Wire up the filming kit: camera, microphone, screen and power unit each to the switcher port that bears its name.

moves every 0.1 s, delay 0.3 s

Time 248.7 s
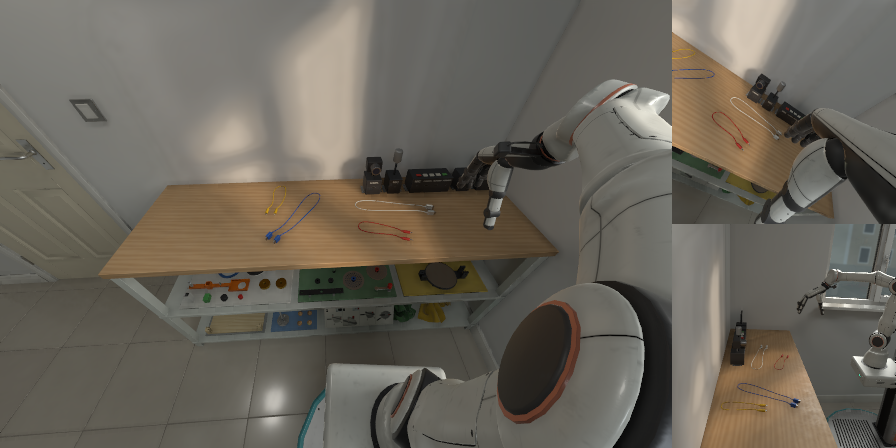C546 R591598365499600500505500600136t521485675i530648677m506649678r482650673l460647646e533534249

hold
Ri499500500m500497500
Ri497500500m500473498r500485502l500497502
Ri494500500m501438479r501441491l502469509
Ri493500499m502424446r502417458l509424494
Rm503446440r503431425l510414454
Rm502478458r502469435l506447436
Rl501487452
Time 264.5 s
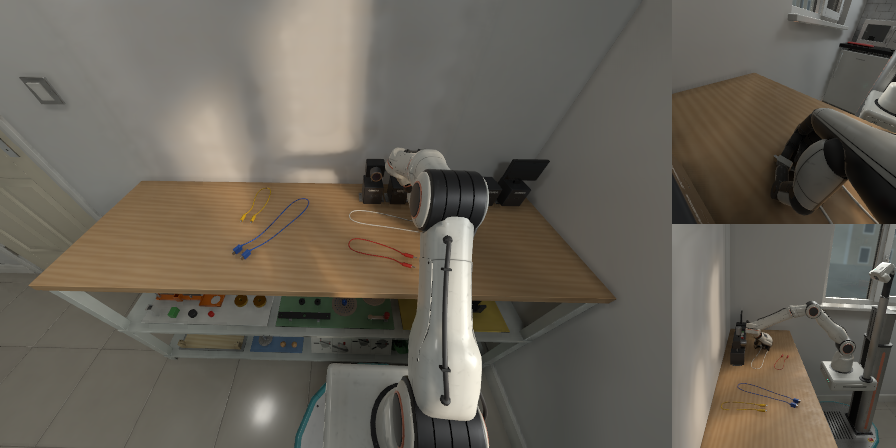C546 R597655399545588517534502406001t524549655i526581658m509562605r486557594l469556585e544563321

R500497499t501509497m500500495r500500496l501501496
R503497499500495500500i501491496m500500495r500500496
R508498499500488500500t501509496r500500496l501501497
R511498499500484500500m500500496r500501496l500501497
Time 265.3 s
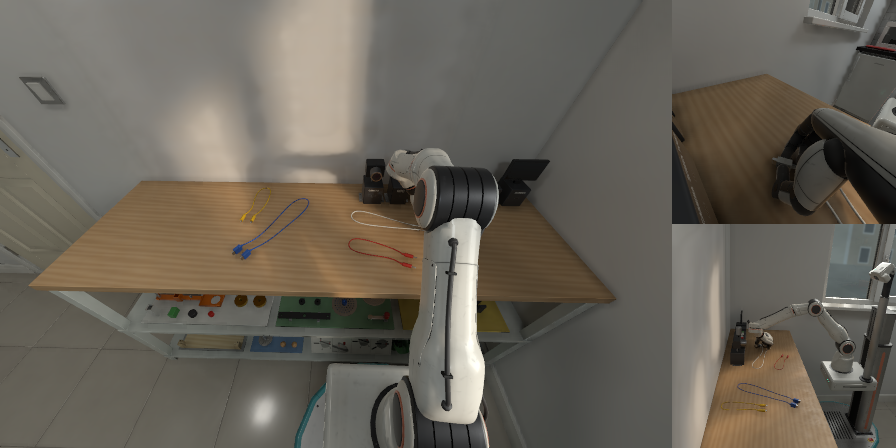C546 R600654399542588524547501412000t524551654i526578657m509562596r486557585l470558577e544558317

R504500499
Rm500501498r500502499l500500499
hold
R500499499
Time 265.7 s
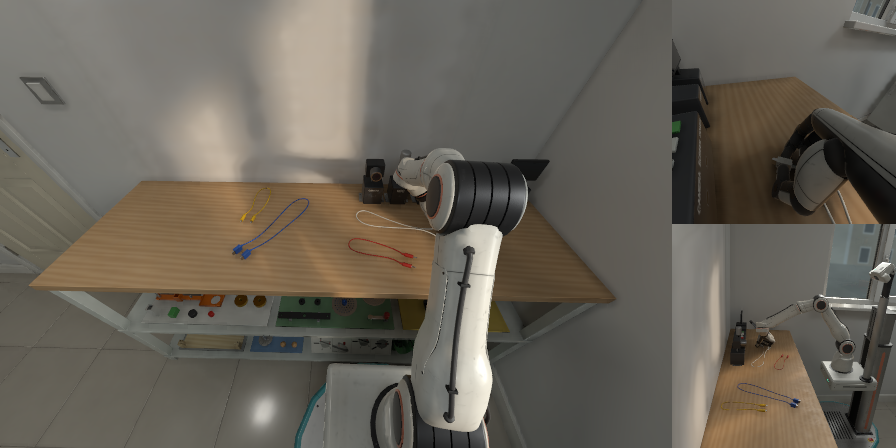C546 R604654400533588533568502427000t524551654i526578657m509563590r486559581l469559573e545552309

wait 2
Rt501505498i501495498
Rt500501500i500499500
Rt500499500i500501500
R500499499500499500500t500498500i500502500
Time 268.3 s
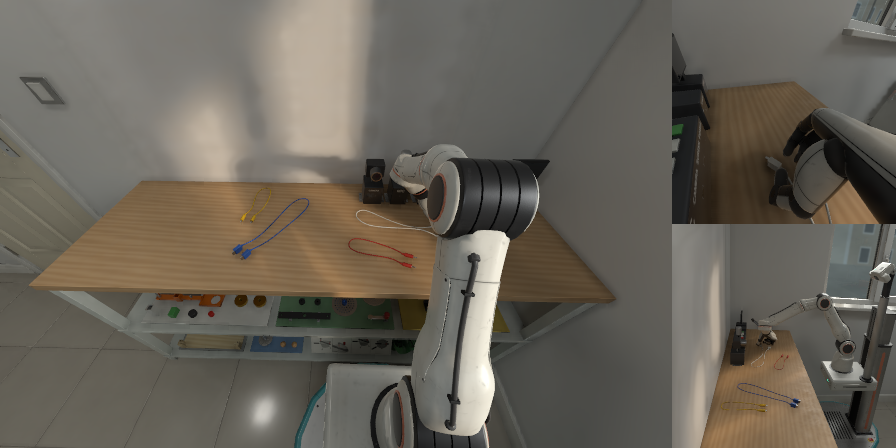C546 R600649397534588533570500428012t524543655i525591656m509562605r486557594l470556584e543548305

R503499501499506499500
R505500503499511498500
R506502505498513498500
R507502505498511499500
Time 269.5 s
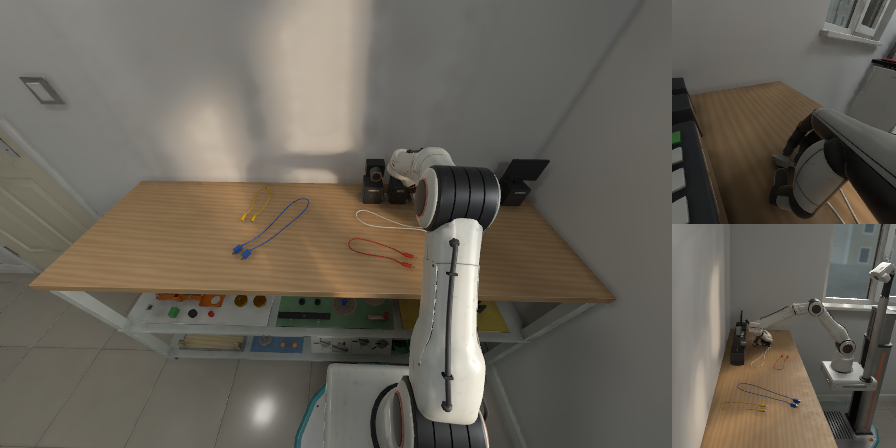C546 R601651402542588523554496416012t524543655i525591656m509562605r486557594l470556584e544558317

R494501509503500502500
R495504508505500503500
R497504505505500503500
R499500501505500503500
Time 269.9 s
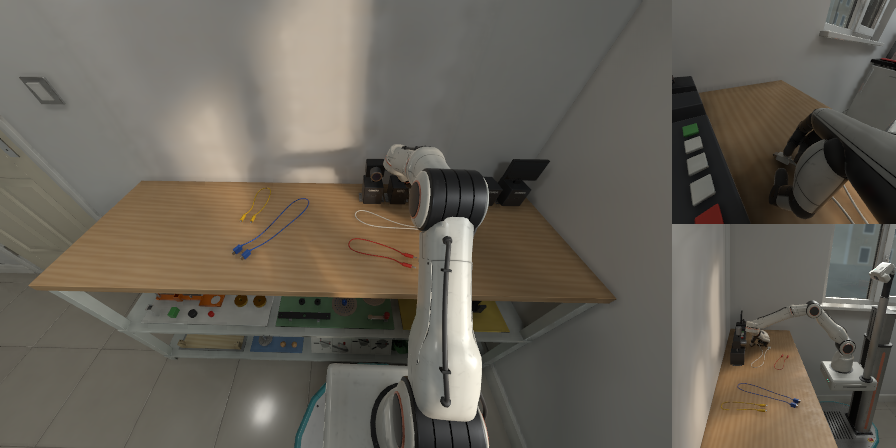C546 R599650407541588523554497416012t524543655i525591656m509562605r486557594l470556584e543562321

R500495497
R500491494
R498492489
R497495484
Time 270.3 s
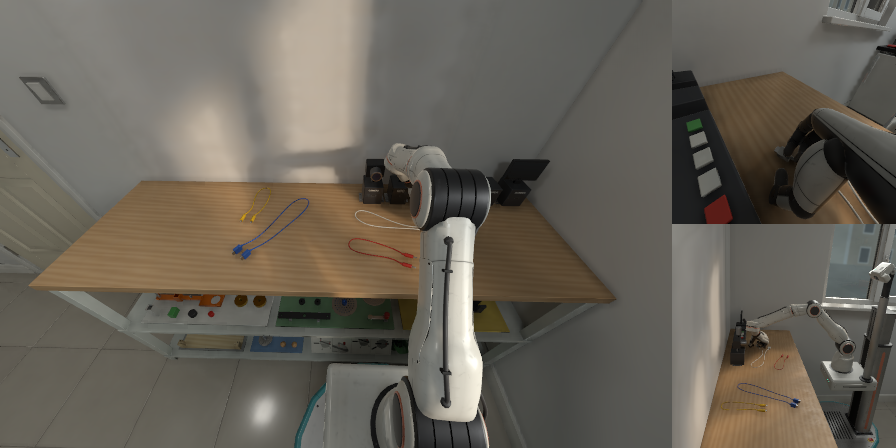C546 R597652410538588529554505416012t524543655i525591656m509562605r486557594l470556584e544561320

R497498487
hold
R500500498
R500499499
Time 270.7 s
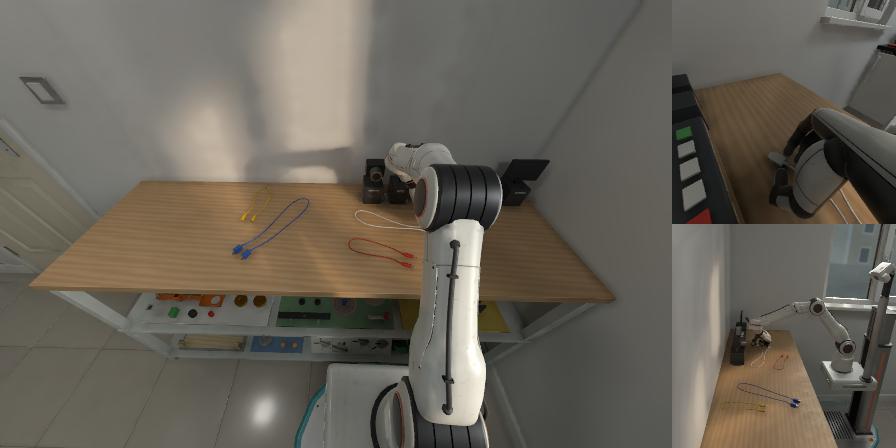C546 R596649405537588530554505416012t524543655i524591656m509562605r486557594l470556584e543557316

hold
hold
R508505500497503504500
R515510500495505508500
R514512500496504507500
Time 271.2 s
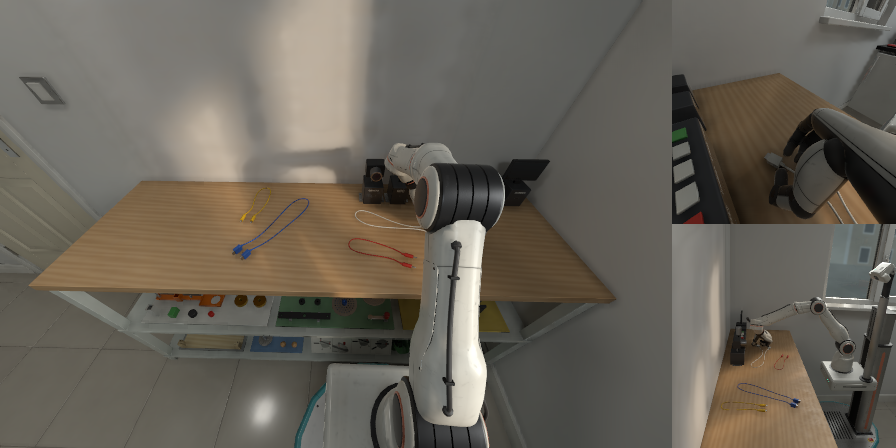C546 R596649404537588529554505416012t524543655i524591656m509562605r486557594l470556584e543556315

R505510500
R500509499
R500507499
R500503499
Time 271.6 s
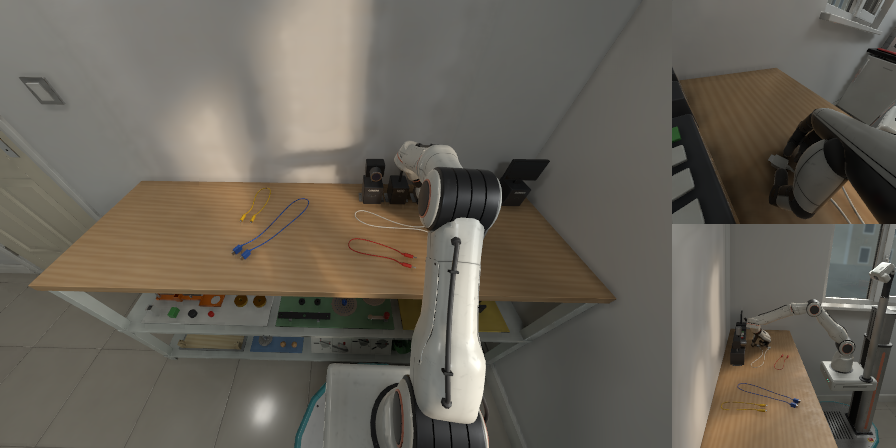C546 R600654404531592523549505413012t524543655i524591656m509562605r486557594l470556584e547560319

Ri500500501
hold
Ri500500502
Rt500503500i500499501
Rt500505500i500496501
hold
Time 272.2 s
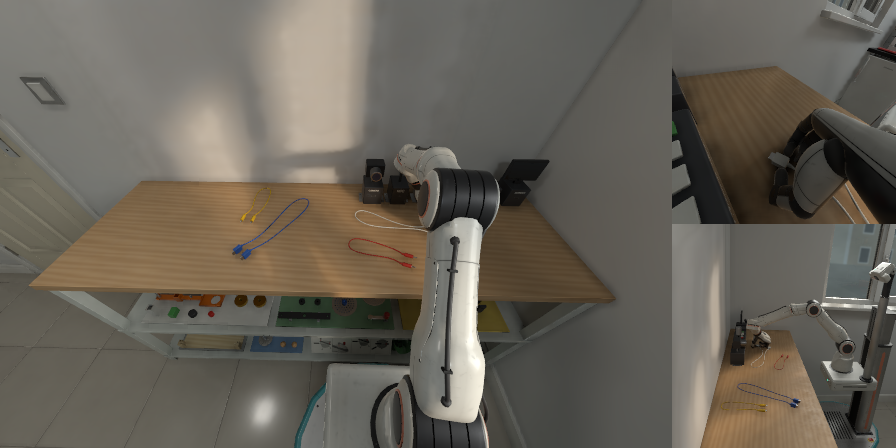C546 R600656404532592523549505413012t524543655i525590656m509562605r486557594l470556584e547561320

Rt500503500i500496501
Rt500501499i500498500
Rt501509495i501490495m500500497r500500496l500500497
Rt502517491i503483491m500499495l501500496
Rt503519491i504482491r500500496l501501496
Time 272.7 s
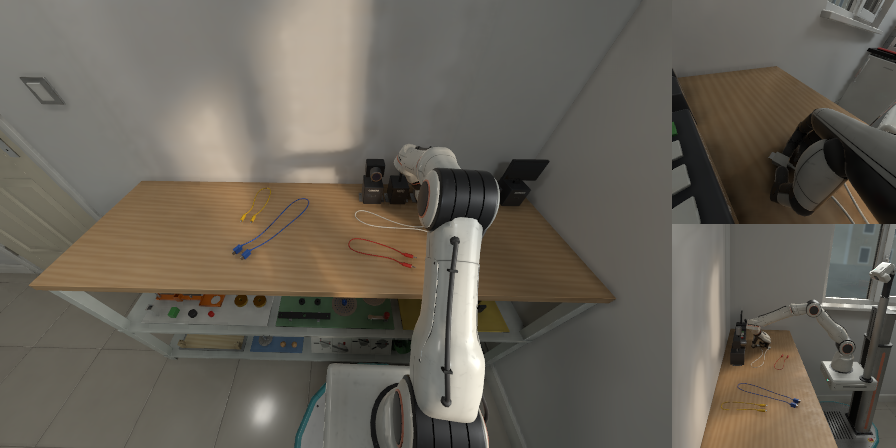C546 R600655404532592523549505413006t524547655i525587656m509562605r486557594l470556584e547561320

Rt503519492i504481491m500500495r500500496l501501496
R500499499m500500495r500500496
R500496499r499500496l500501497
R500491499t503517493i501483491m500500496r499501496l500501497
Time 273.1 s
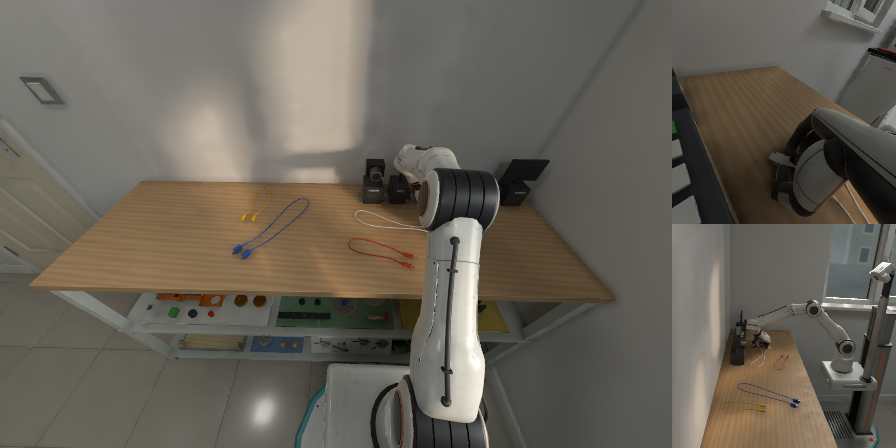C546 R600656404531592523549505413003t524549652i526585655m509561601r486557590l470556581e547561320

R500487499t503512495i500487493m500500496r500501496l500501497
R500486499t502508497i499491496m500500496r500501496l500501497
R500486499t502506498i500492497m500500496r500501496l500501497
R500490500m500501497
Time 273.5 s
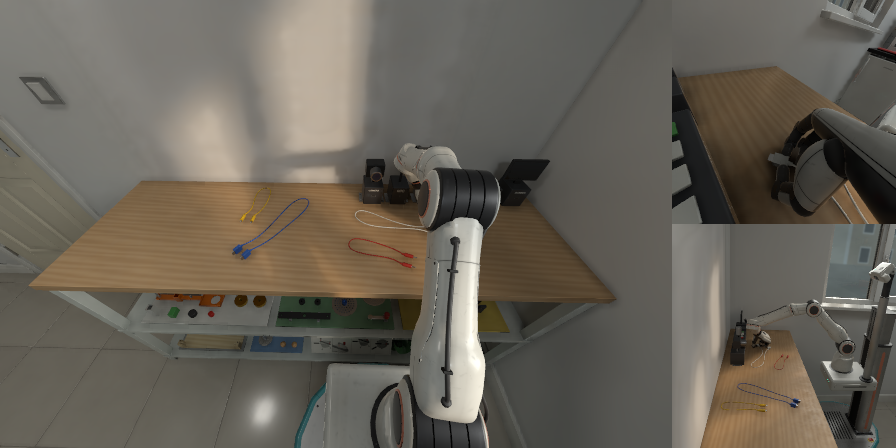C546 R600654404531592523549505413002t524549653i528585656m509561595r486557585l470558576e547561319

R500495500m500502498r499502498l500501498
hold
hold
R504496500500493499500
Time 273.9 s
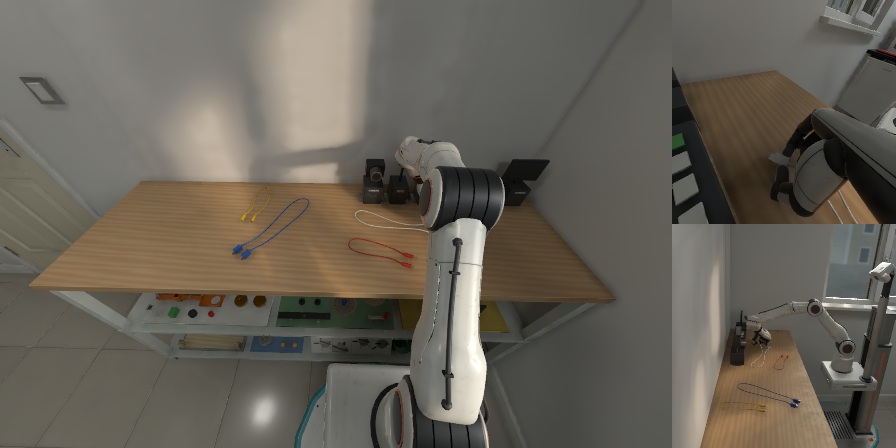C546 R600649404531592523549505413004t525548654i525585656m509562590r486558580l469559573e547559318

R508492501500486498500
R511491501501480497500t502509497i502491496m500501500r500502500l501500501
R512495501501476497500t501511496i502489494
R513496502501475497500t502513495i503487493
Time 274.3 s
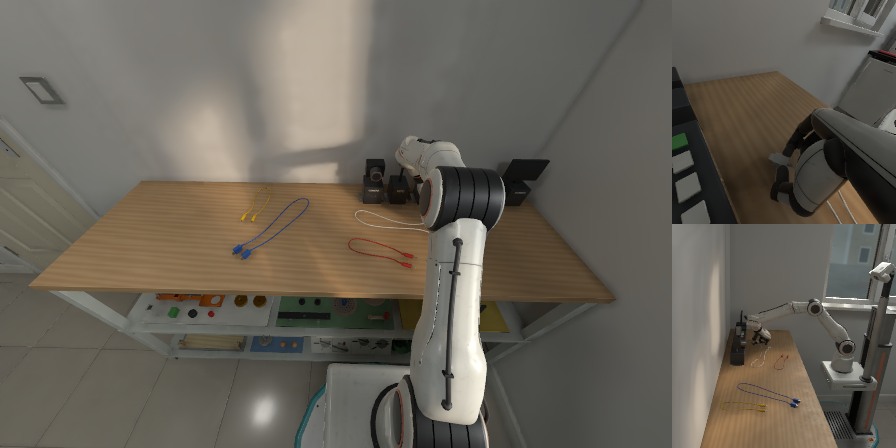C546 R601649404531592524553504415005t525548654i525585656m509563589r485560579l469560572e546558317

R514496503502475496500t502515494i503485492
R514497503502474496500t502517493i503483491
R514497503502474497500t503519491i503481489
R513497505503474497500
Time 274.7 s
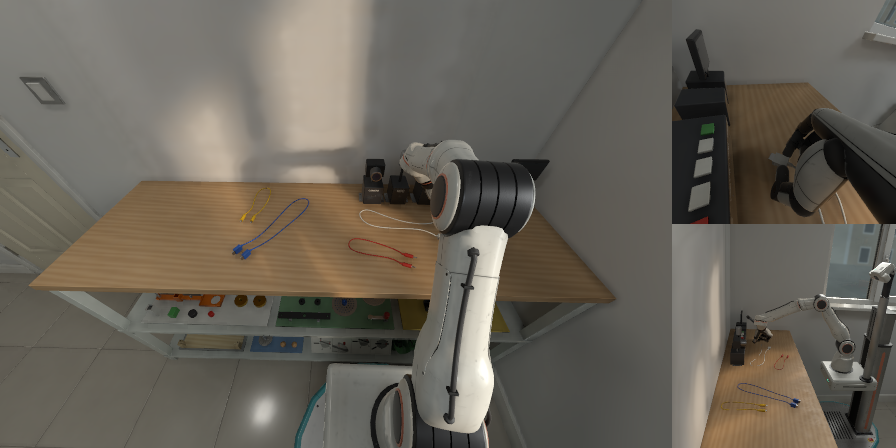C546 R605646406525591534578502437005t524549654i525585656m509564589r486561580l469560572e546550307

R512497506503475497500t503520491i504480489
R509498506503477498500
R506499507503481498500
R504499511502487499500
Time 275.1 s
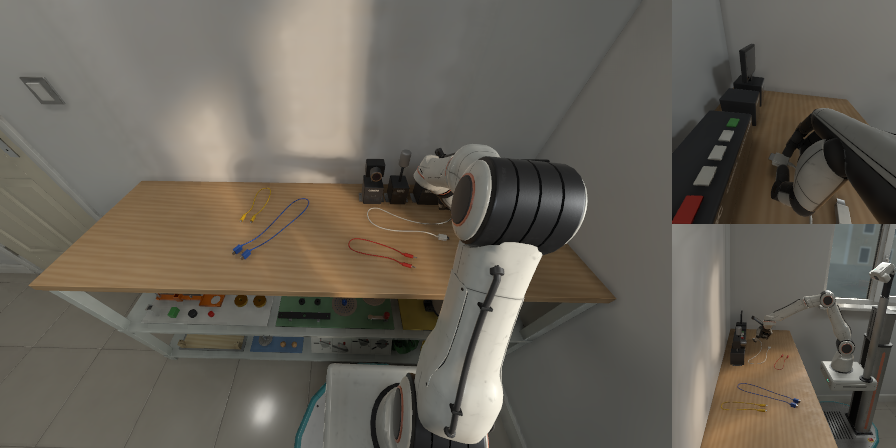C546 R611646410514589544596499472004t524549653i525585656m509564589r486561580l469560572e548544297

R502499514501493499500
R502499510501497499500t503518492i504481490m500500499r500500499
R501499504501499500500t503519492
Rt503518493
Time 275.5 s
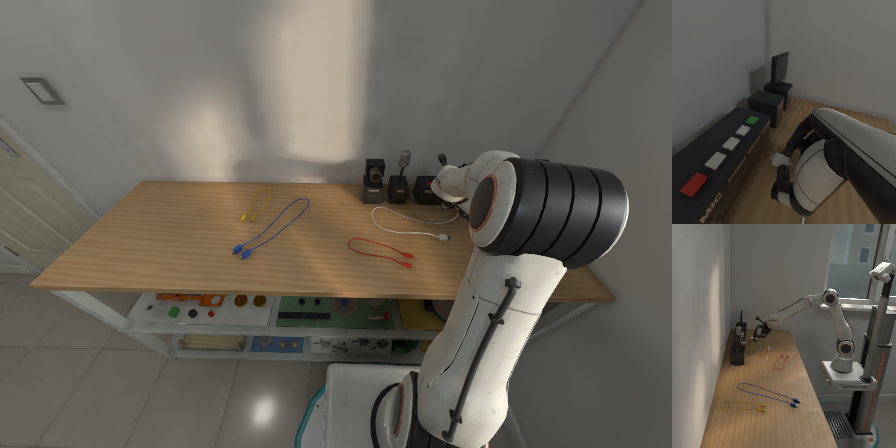C546 R613646414502588548600497500004t524549653i525585656m509564589r486561580l469560572e550542293

Rt503514495i502485492m500500499r500501498l500500499
Rt502509497i500489495m500501498l500501498
Rt502508497i500490495m500500499l500500499
Rt502508497m500500501r499500500
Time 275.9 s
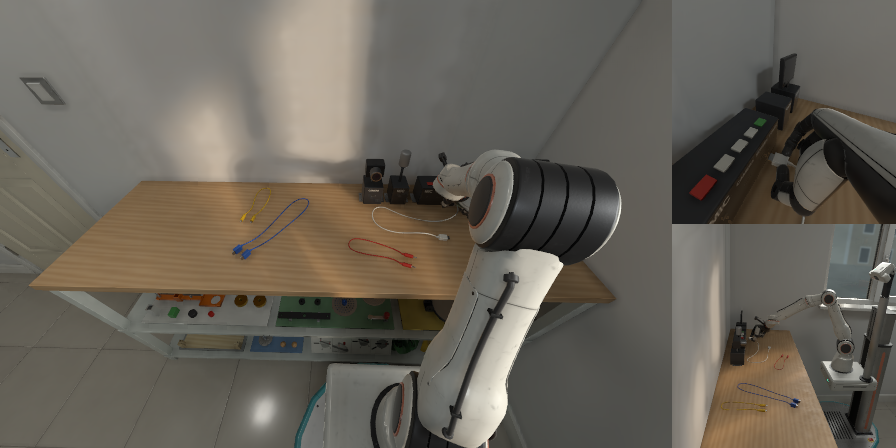C546 R613646417501587549600497503004t524549654i527585656m509564588r486561579l469560572e551543294

Rl501499501
R499499500
R499500503498504501500
R499502505495508502500
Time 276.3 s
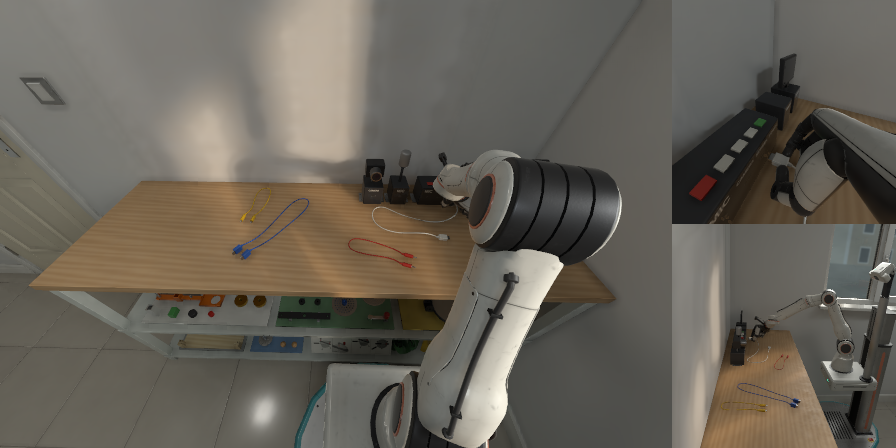C546 R613646417501587549600497503005t525548654i525585656m509564587r486562578l468560571e551543294

R498502505t501510497i502489495
R499500504t502512496i503487494r500500501
R500499503t502515494i503485492
R500499503t502511496i502489495r500500499
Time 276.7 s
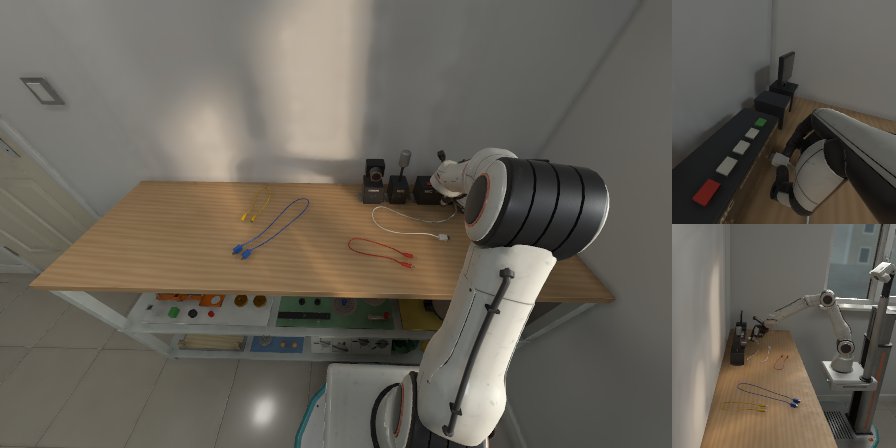C546 R613646418503589546600498497005t525548654i525585656m509565588r485562579l468559571e551545297

R500499503t501509497i501490495r500500499
R501498502
R500499502
R500499502
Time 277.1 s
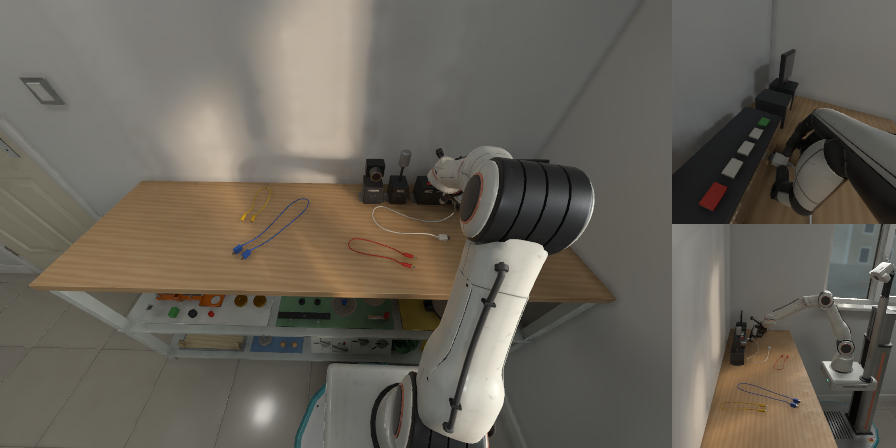C546 R613647420503589545600499496005t525549654i526585656m509565588r485561579l469559572e551546299

R500499502t503510496
Rt503512495i502487494
Rt504515494i503485492
Rt503517493i503483491
